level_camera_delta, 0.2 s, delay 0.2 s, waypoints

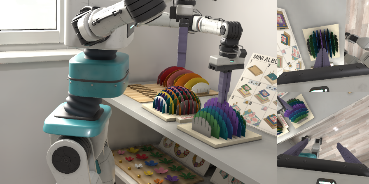R 144 247 1400, 0 100 0, -11 0 -99, 128. L 328 435 1640, -2 100 5, -86 1 -51, 1. Base. Camera 573, 1 25 97, 100 -4 0

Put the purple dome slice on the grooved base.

R500500500 L501510498500500500499 B500500500
